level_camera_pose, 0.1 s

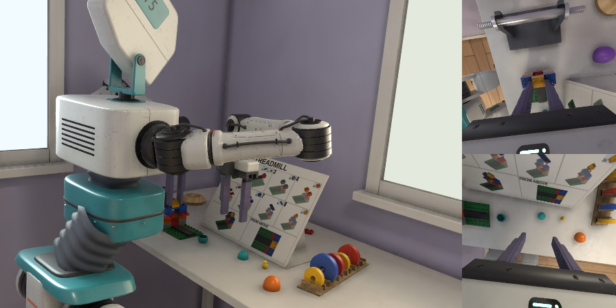R 40 437 1343, 0 100 0, 66 -1 -75, 70. L -155 488 1590, 0 100 0, 75 -1 67, 31. Base. Camera 584, 1 19 98, 100 -7 0
R510609586500600500566499425070 L461622648500600500575499567031 B500500500

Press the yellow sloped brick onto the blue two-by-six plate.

L461622648500600500575500567041
